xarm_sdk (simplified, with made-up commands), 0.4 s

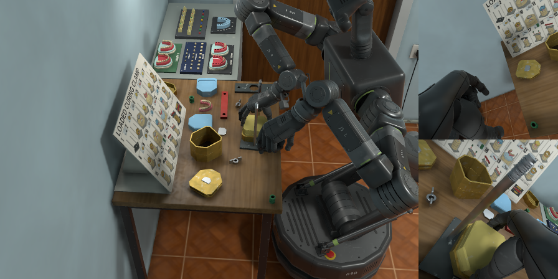R 371 -31 64, 2 0 -100, 95 -32 2, 85, tips 15 -3 125, 23 96 126, 6 96 126, -10 43 56, -22 42 51. L 401 290 263, 1 0 -100, -100 0 -1, 40, tips 15 -9 125, 15 -85 125, 6 -44 74, -10 -41 67, -21 -39 60. Base. Camera 698 1188 1219, -9 -71 -70, -99 15 -3
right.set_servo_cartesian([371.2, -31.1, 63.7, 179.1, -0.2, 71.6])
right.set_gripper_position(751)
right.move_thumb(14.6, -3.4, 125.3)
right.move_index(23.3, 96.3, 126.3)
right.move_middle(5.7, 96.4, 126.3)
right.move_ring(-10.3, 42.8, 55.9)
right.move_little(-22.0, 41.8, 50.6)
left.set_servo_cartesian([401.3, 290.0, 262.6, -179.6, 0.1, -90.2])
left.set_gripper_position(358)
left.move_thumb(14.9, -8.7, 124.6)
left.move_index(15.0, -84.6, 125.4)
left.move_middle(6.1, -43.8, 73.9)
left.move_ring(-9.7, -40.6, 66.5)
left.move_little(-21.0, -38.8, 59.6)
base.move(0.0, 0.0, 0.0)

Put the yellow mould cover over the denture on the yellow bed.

right.set_servo_cartesian([370.8, -30.9, 62.9, 179.1, -0.2, 71.6])
right.set_gripper_position(744)
right.move_thumb(14.5, -5.1, 125.1)
right.move_index(23.2, 97.2, 126.3)
right.move_middle(5.6, 97.3, 126.4)
right.move_ring(-10.7, 42.2, 55.7)
right.move_little(-21.3, 41.0, 51.3)
left.set_servo_cartesian([401.3, 290.1, 262.6, -179.6, 0.2, -90.2])
left.move_thumb(14.8, -8.8, 124.7)
left.move_index(15.0, -84.9, 125.5)
left.move_middle(6.2, -43.8, 74.0)
left.move_ring(-9.8, -40.7, 66.5)
left.move_little(-20.7, -38.7, 59.6)
